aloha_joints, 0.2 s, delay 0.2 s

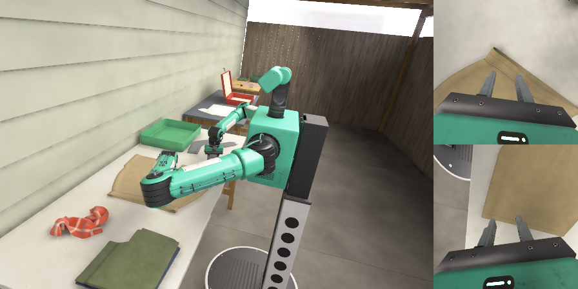R joints 74 61 -98 134 -111 80 -41, 385 -241 88, 0 0 -100, 89 45 0, 40. L joints 78 44 -98 115 76 -79 9, 492 173 81, -1 0 -100, 89 45 -1, 40. Torso joints 667. Base. Camera 37 1145 845, 21 -89 -40, -96 -27 10
[1.365, 0.773, -1.704, 2.009, 1.322, -1.383, 0.164, 0.36, 1.297, 1.058, -1.706, 2.340, -1.932, 1.401, -0.719, 0.37, 0.667, 0.000, 0.000, 0.000]

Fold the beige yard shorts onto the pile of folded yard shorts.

[1.356, 0.768, -1.758, 2.024, 1.286, -1.340, -0.011, 0.36, 1.251, 1.090, -1.747, 2.352, -2.009, 1.358, -0.509, 0.37, 0.667, 0.000, 0.000, 0.000]
